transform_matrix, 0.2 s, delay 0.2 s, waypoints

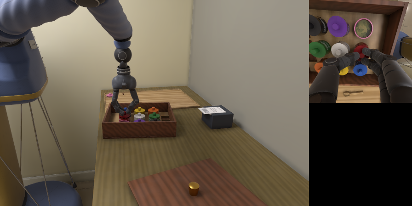R 550 -297 83, 0 0 -100, -97 24 0, 5, tips 0 -14 175, 15 13 177, -15 12 177. Base. Camera 386 -1275 475, 29 90 -34, 95 -30 1
matrix: -0.244 -0.970 -0.001 0.550 -0.970 0.244 -0.002 -0.297 0.002 0.001 -1.000 0.083; gripper: 0.005; thumb: 0.000 -0.014 0.175; index: 0.015 0.013 0.177; middle: -0.015 0.012 0.177
base: 0.000 0.000 0.000

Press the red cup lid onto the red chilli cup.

matrix: -0.248 -0.969 0.001 0.550 -0.969 0.248 0.002 -0.297 -0.002 -0.001 -1.000 0.067; gripper: 0.000; thumb: 0.000 -0.009 0.173; index: 0.015 0.009 0.176; middle: -0.015 0.010 0.176
